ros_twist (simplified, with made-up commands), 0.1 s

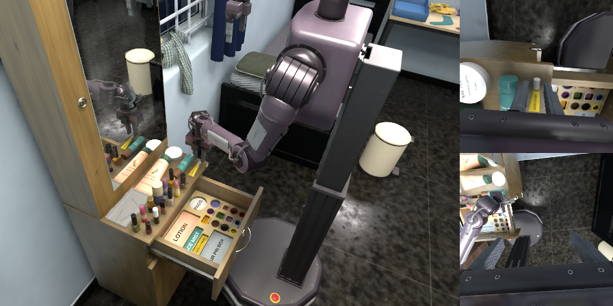R 391 -210 1242, 0 0 -100, 0 -100 0, 110. L 426 -8 752, 0 0 -100, -100 0 0, 25. Base. Camera -35 886 1730, 25 -69 -68, -91 -41 8

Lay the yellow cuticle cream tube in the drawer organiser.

right_twist: {linear: {x: 0.000, y: 0.000, z: 0.000}, angular: {x: 0.00, y: 0.00, z: 0.00}}
right_gripper: {position: 0.110}
left_twist: {linear: {x: -0.003, y: -0.003, z: -0.067}, angular: {x: 0.00, y: 0.00, z: 0.00}}
left_gripper: {position: 0.025}
cmd_vel: {linear: {x: 0.000, y: 0.000}, angular: {z: 0.00}}
